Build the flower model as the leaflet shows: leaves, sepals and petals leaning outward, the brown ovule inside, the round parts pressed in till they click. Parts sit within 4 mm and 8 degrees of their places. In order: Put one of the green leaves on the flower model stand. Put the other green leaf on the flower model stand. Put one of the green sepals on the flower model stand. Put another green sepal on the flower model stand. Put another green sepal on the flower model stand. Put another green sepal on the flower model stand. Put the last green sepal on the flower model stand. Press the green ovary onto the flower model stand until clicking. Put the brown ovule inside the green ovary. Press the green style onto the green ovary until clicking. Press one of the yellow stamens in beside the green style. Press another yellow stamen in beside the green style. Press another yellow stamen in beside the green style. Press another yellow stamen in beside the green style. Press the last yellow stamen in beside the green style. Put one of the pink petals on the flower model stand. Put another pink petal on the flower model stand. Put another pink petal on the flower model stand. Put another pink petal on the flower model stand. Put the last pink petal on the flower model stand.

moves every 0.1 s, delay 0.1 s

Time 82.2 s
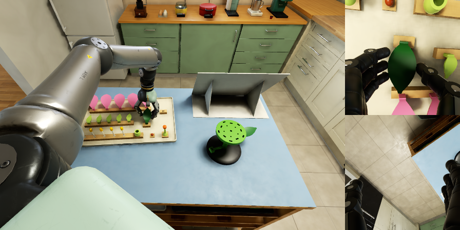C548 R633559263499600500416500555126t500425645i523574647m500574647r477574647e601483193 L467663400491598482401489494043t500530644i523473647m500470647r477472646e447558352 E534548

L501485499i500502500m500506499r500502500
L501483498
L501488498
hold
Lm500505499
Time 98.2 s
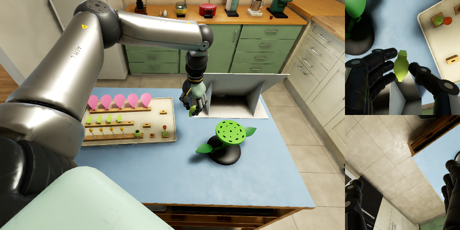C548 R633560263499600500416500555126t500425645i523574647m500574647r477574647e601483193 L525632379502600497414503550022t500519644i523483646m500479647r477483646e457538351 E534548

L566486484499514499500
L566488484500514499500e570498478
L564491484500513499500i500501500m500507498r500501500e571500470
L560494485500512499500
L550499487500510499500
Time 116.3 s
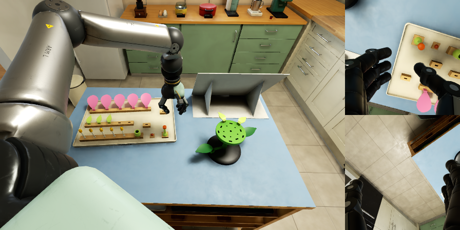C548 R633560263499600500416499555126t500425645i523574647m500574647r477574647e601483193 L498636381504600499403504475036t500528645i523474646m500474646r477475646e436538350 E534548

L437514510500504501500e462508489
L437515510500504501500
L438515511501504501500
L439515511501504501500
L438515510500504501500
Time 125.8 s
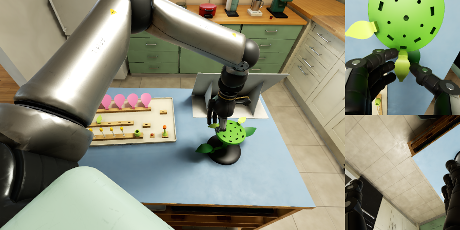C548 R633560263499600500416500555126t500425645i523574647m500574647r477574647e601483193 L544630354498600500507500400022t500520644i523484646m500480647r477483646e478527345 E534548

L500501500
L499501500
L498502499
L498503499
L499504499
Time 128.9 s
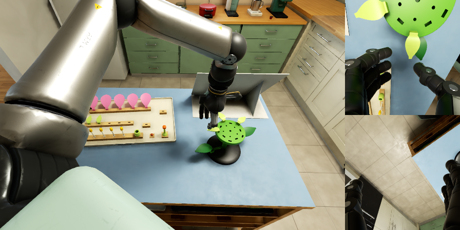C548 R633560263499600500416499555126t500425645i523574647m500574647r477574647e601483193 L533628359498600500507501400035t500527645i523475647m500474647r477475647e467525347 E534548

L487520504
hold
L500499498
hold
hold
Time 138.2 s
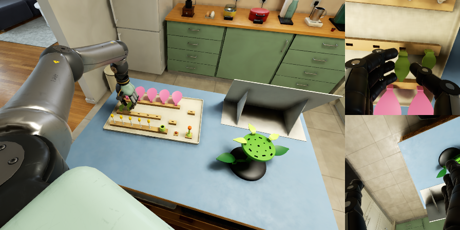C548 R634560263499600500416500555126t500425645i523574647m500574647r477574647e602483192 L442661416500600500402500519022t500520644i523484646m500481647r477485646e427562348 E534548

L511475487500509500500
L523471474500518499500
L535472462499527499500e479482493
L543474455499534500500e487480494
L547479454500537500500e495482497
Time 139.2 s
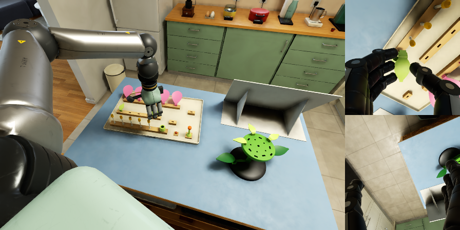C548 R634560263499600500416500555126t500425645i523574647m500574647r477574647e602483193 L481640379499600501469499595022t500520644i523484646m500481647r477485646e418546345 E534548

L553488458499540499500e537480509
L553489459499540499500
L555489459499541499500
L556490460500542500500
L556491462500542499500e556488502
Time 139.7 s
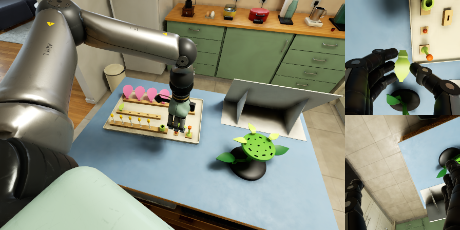C548 R634559263499600500416500555126t500425645i523574647m500574647r477574647e601483193 L510633357500600501544499590022t500520644i523484646m500481647r477485646e439537350 E534548

L558491462499542499500e559487498
L558490464499541499500e559490494
L558491465500542499500e560491489
L559492466500543499500e562491483
L560493468500543499500e561492478
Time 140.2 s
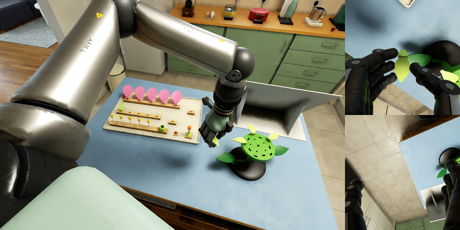C548 R633560263499600500416500555126t500425645i523574647m500574647r477574647e601483193 L542629337501600501595499531022t500520644i523484646m500481647r477485646e470531348 E534548

L559494470499542499500e558494474
L555495474499539499500e552497473
L548497479500534498500e545502474
L533503485500525498500e532507481
L518508492500515499500
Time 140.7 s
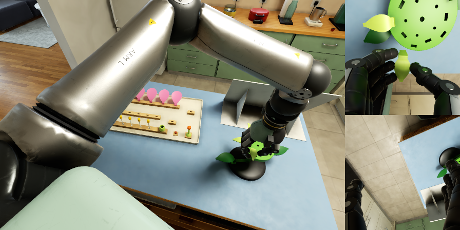C548 R633560263499600500416500555126t500425645i523574647m500574647r477574647e601483193 L571628323501600499592499461022t500520644i523484646m500481647r477485646e500528334 E534548

L507506498
L500502500
L498499500500500499500
hold
hold
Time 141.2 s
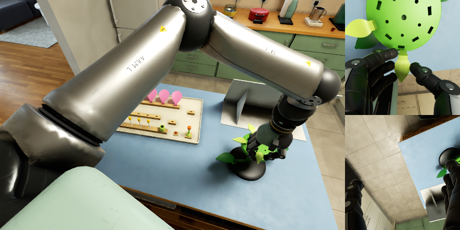C548 R633560263499600500416500555126t500425645i523574647m500574647r477574647e601483193 L575630322502600499588498453022t500520644i523484646m500481647r477485646e505530331 E534548

L499500502
L499502504
L499502503
L499501501
L498501500
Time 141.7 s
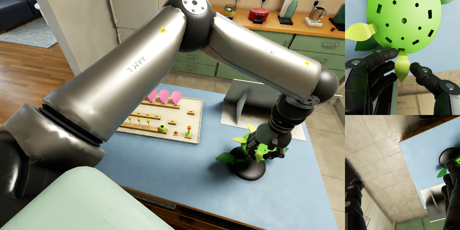C548 R633560263499600500416499555126t500425645i523574647m500574647r477574647e601483193 L575631323502600499588498453022t500520644i523484646m500481647r477485646e505530331 E534548

L498502499
L498503499
L499504500
hold
hold
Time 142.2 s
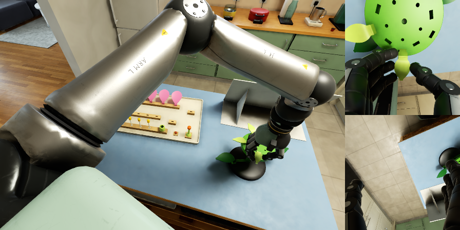C548 R633560263499600500416500555126t500425645i523574647m500574647r477574647e601483193 L575633323502600499588498453022t500520644i523484646m500481647r477485646e505531332 E534548

hold
hold
L498500500
L497500501
L496500501
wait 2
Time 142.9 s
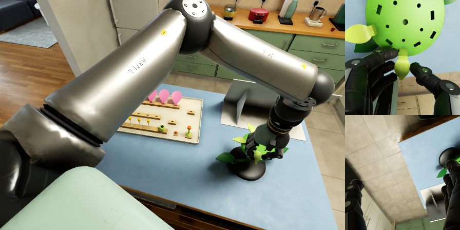C548 R633560263499600500416499555126t500425645i523574647m500574647r477574647e601483193 L575633324502600499588498453022t500520644i523484646m500481647r477485646e505532332 E534548

hold
L498497499
L498494499
L498491498
L497491497
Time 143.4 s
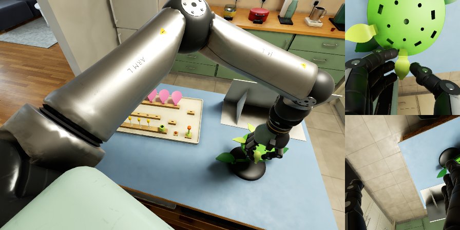C548 R633560263499600500416500555126t500425645i523574647m500574647r477574647e601483193 L575632323502600499588498453022t500520644i523484646m500481647r477485646e504531332 E534548

L497494497
hold
hold
hold
L499501501497500502500
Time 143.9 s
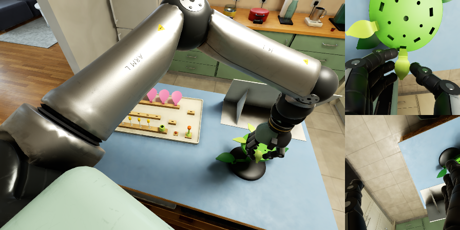C548 R633560263499600500416500555126t500425645i523574647m500574647r477574647e601483193 L574629323502600499588498453022t500520644i523484646m500481647r477485646e504529332 E534548

L500502502493501504500
L500502503492501504500
L500502503493501504500t500497500
L499502501495500502500
hold
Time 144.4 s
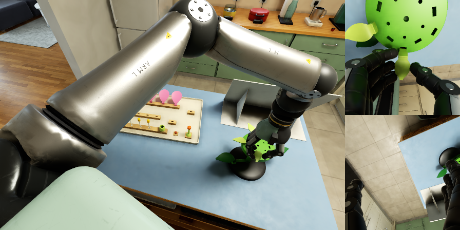C548 R633560263499600500416500555126t500425645i523574647m500574647r477574647e601483193 L575631324495599488588499452022t500521644i523484646m500481647r477485646e507532330 E534548

L498501500500500500500
L498502500
L499503499
L499503500
L498502500
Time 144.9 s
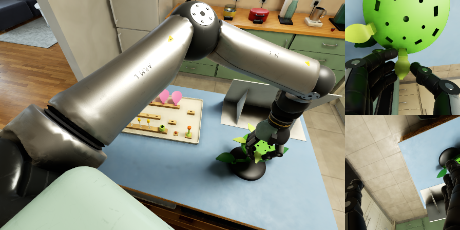C548 R633560263499600500416500555126t500425645i523574647m500574647r477574647e601483193 L575632323495599487588498452022t500521645i523484646m500481647r477485646e508534330 E534548

L498501500t500496499i500501500m500505499r500501500
Lm500503500
Lt500497499m500502500
Lt500498499m500501500
hold
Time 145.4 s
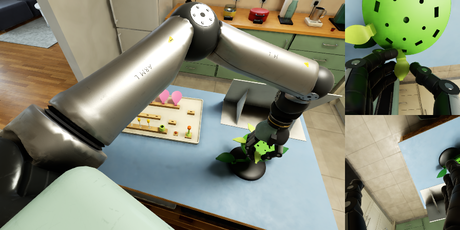C548 R633560263499600500416500555126t500425645i523574647m500574647r477574647e601483193 L575633324495599487588498452019t500520645i523484646m500483647r477485646e508534330 E534548

hold
L498496499
L498493499
L498491498
L497492497
L497495498
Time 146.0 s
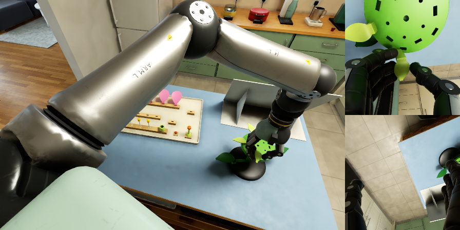C548 R633560263499600500416500555126t500425645i523574647m500574647r477574647e601483193 L575631323495599487588498452019t500520645i523484646m500483647r477485646e507533330 E534548

hold
L498499499
hold
L498498499
L498491500497501497500
L498486501494502493500
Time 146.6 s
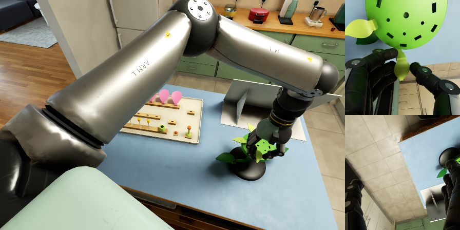C548 R633560263499600500416499555126t500425645i523574647m500574647r477574647e601483193 L574629323495599487588498452019t500520645i523484646m500483647r477485646e507532330 E534548

L497492502490503489500
L496501501487503487500
L497510501490502490500
L498515501495501495500
L499510498
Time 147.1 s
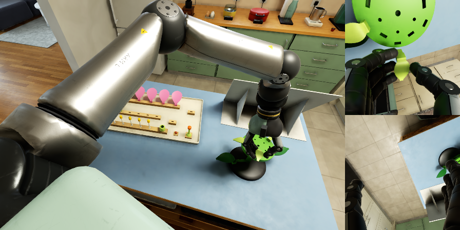C548 R633559263499600500416500555126t500425645i523574647m500574647r477574647e601483192 L575629323511595470583474450019t500520645i523484646m500483647r477485646e494536340 E534548

L499503498499500500500
hold
hold
hold
hold
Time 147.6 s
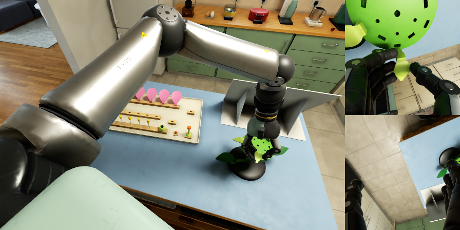C548 R633560263499600500416499555126t500425645i523574647m500574647r477574647e601483193 L574631323512594469583473451019t500520645i523484646m500483647r477485646e493538341 E534548

hold
L499499500
hold
hold
hold
L499500502
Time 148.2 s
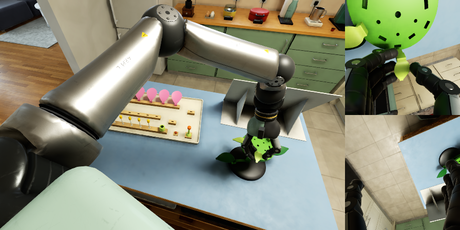C548 R633560263499600500416499555126t500425645i523574647m500574647r477574647e601483193 L574631323512594469583473451019t500520645i523484646m500483647r477485646e493538341 E534548

L500500504
L500501503
L499501501
L498502499
L498502499
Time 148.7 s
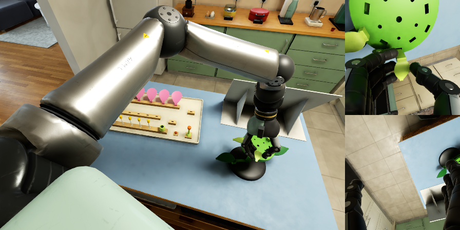C548 R633560263499600500416500555126t500425645i523574647m500574647r477574647e601483193 L575632324512594469583473451019t500520645i523484646m500483647r477485646e494538341 E534548

L498503500
L499503500
L499502499
hold
Lr500499500
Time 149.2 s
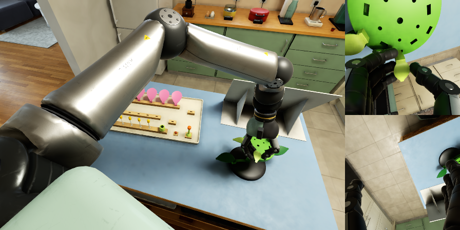C548 R633560263499600500416500555126t500425645i523574647m500574647r477574647e601483193 L575633324512594469583473451018t500520644i523484646m500484646r477486646e494539341 E534548

Lt500498500m500501500r500499500
L498499500
Lr500501500
L498498500m500501500
L499495499
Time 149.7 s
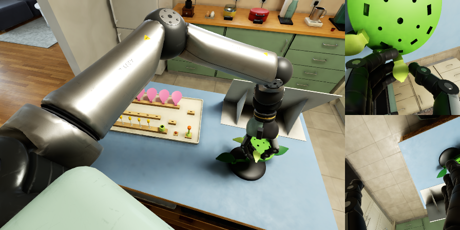C548 R633560263499600500416500555126t500425645i523574647m500574647r477574647e601483193 L575633324512594469583473451016t500518644i523485646m500484647r477485646e494539341 E534548

L498492498m500502500
L497491497t500499500r500501500
L497493497t500500501i500499501m500499500r500499501
Lm500500499r500499500
Lt500496499i500501500m500502499r500502499
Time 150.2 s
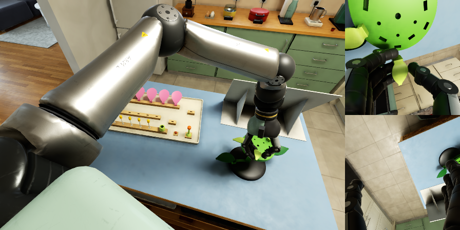C548 R633560263499600500416500555126t500425645i523574647m500574647r477574647e601483193 L575630324512594469583473451014t500518644i523484646m500486647r477486646e493537341 E534548

L498499500t500499500i500499500m500500501r500501500
Li500501500m500499501r500499501
hold
Lr500499500
hold
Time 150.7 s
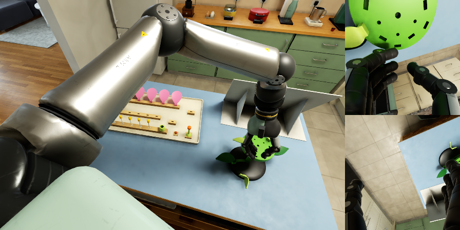C548 R633560263499600500416500555126t500425645i523574647m500574647r477574647e601483193 L574630323512594469583473451013t500517645i523484646m500485647r477485647e493537341 E534548

hold
hold
hold
hold
L497496498501492500500t500503500i500498500m500497500r500498500
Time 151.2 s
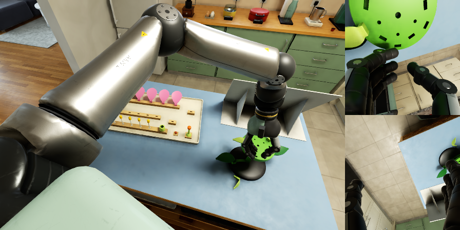C548 R633560263499600500416500555126t500425645i523574647m500574647r477574647e601483193 L574630324512594469583473451014t500517645i523485646m500485647r477485646e493537341 E534548

L496493497502482501500
L494493495503472502500t500502500r500498500
L494495494504465503500
L494496493504461504500
L494498493503458504500
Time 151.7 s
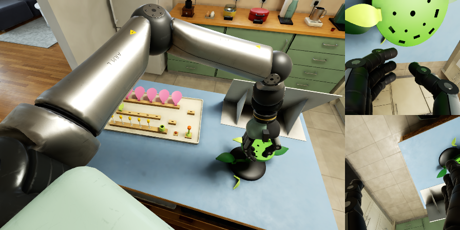C548 R633560263499600500416500555126t500425645i523574647m500574647r477574647e601483193 L573628322519596479596477485019t500519645i523483646m500482647r477483646e487539344 E534548

L495500493503457505500e505501498
L495501493502458505500
L495501493501458505500
L495503493500458506500e520494489
L495505494499457506500e521484486
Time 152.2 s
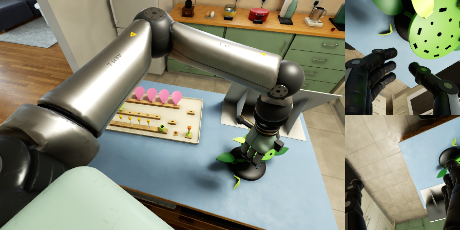C548 R633560263499600500416499555126t500425645i523574647m500574647r477574647e601483193 L571628319520598499580484558019t500519645i523483646m500482647r477483646e489540344 E534548

L495507494499457505500e520487486
L494509494498458505500e519494487
L494512495498458504500e518497488
L495516495497458504500e515504491
L495522495496457503500e511516496
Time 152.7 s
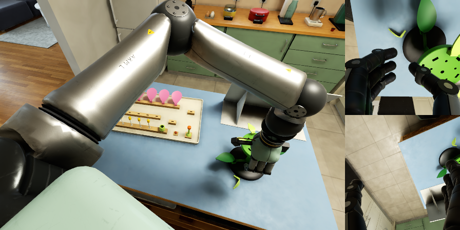C548 R633560263499600500416500555126t500425645i523574647m500574647r477574647e601483193 L568633316507600507515492599019t500519645i523483646m500482647r477483646e500535337 E534548

L494533495496458502500
L494542495496461502500
R498499500 L495547496496470501500
L496547497498481500500
L497538498499491499500
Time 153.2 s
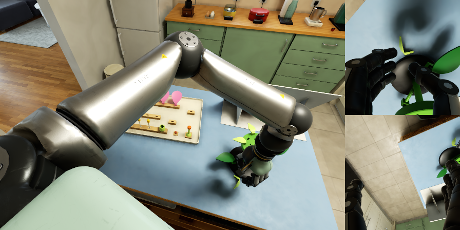C548 R633559263499600500416500555126t500425645i523574647m500574647r477574647e601483193 L566653314499600501446499584019t500519645i523483646m500482647r477483646e504551336 E534548

L498529498500496499500
L499515499
L498504499
hold
hold
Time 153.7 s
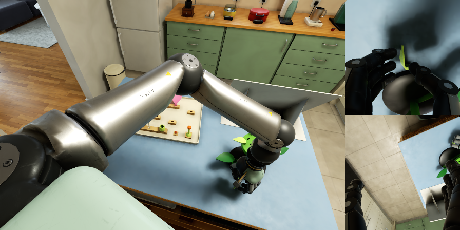C548 R633560263499600500416499555126t500425645i523574647m500574647r477574647e601483193 L566666313500600500439500579019t500519645i523483646m500482647r477483646e504560335 E534548

hold
hold
hold
L500499499
hold
hold
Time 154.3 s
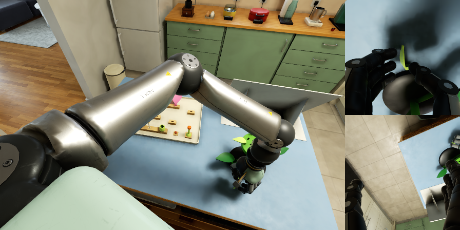C548 R633560263499600500416500555126t500425645i523574647m500574647r477574647e601483193 L566666313500600500439500579019t500519645i523483646m500482647r477483646e504560335 E534548

hold
L498505499500497500500
L497512498500494500500
L497514499
L498514500500498500500e504507496
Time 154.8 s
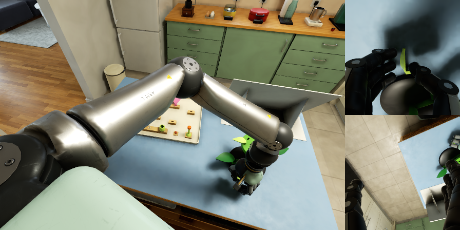C548 R633560263499600500416500555126t500425645i523574647m500574647r477574647e601483193 L566669313500600500435500576019t500519645i523483646m500482647r477483646e505562335 E534548

L499510500
L499506499
hold
hold
Lt500498500i500501500m500503500r500501500
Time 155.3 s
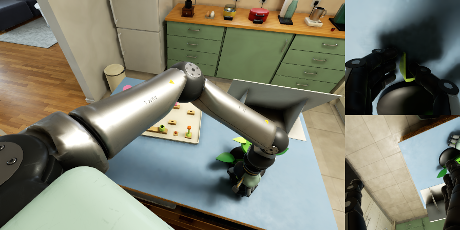C548 R633560263499600500416500555126t500425645i523574647m500574647r477574647e601483193 L566673313500600500434500575019t500519645i523483646m500482647r477483646e506565334 E534548

Lt500495500i500504500m500506500r500505500
hold
Lt500495500i500505500m500506499r500505500
Lt500495500i500505500m500506500r500505500
Lt500495500i500505500m500505500r500505500
Lt500495500i500505500m500505500r500505500
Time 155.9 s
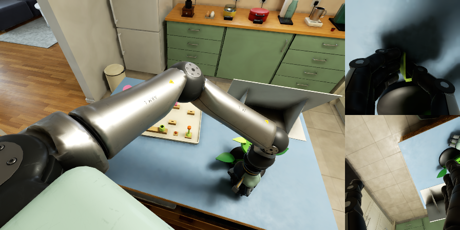C548 R633560263499600500416500555126t500425645i523574647m500574647r477574647e601483193 L566673313500600500434500575006t500513645i523488646m500490647r477489647e506565334 E534548

Lt500495500i500505500m500505500r500505500
Lt500501500i500505500m500501499r500504500
L499498500t500497498i500500499m500503498r500501499
L499497500t500495497i500500499m500504498r500501499
L499493500
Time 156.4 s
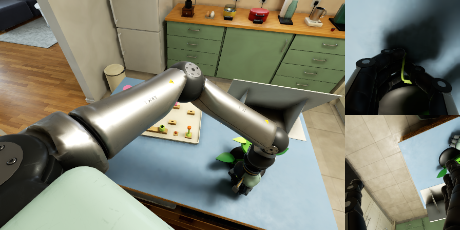C548 R633560263499600500416500555126t500425645i523574647m500574647r477574647e601483193 L566673313500600500434500575001t500511645i523494646m500492647r477494647e506565334 E534548

L498489499t500495498i500501499m500505498r500501499
L498482499
L499478500
L499484500i500501500
L498494500
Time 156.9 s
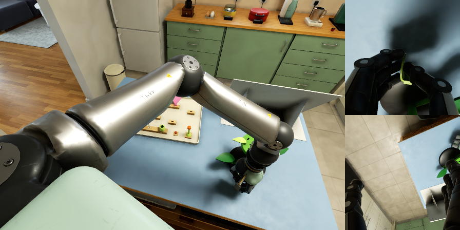C548 R633560263499600500416500555126t500425645i523574647m500574647r477574647e601483193 L566666313500600500434500575000t500509644i523494645m500492647r477494646e505560335 E534548

hold
hold
L494494497501496501500
L488489495503490502500
L481489493504484504500e503491499
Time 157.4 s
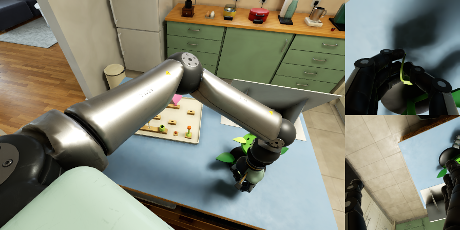C548 R633560263499600500416499555126t500425645i523574647m500574647r477574647e601483193 L565664312499600500432499574000t500509644i523494646m500492647r477494646e504559336 E534548

L475493492505479506500e507486496
L472495492505475508500e510481493
L471497494505474509500e511481492
L471497497504473509500e506489494
L472497499503473510500e504492497
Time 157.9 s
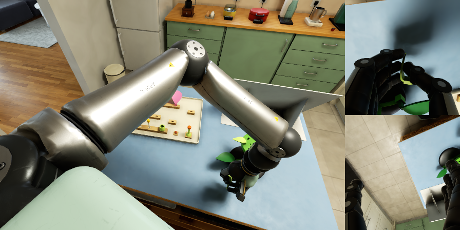C548 R633559263499600500416499555126t500425645i523574647m500574647r477574647e601483193 L553660309486599506410485541000t500509644i523494646m500492647r477494646e507551334 E534548

L472499500502473510500e501496500
L473499502501473510500e498497502
L473499504500474510500e495498504
L474500505499474510500e491503508
L474500506498474509500
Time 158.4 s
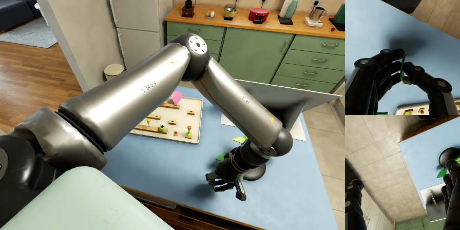C548 R633560263499600500416499555126t500425645i523574647m500574647r477574647e601483193 L538660310467594497406467493000t500509644i523494646m500492647r477494646e506548334 E534548

L474501507497474509500
L474501510497474509500
L474502511496474509500e478508514
Re501500503 L474503513495473508500e476504513
L476503514494474507500e473507513
